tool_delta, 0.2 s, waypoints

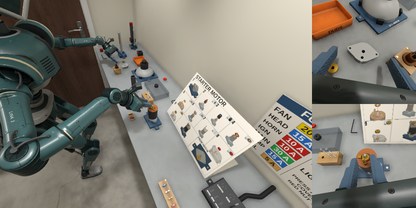R -30 505 497, 63 64 45, 58 1 -82, 24. L -295 602 1128, 75 61 -27, -35 1 -94, 101. Base. Camera 673, 2 71 70, 100 -3 0

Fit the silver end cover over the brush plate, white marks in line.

R500500500500500500500 L490490516497499503503 B500500500
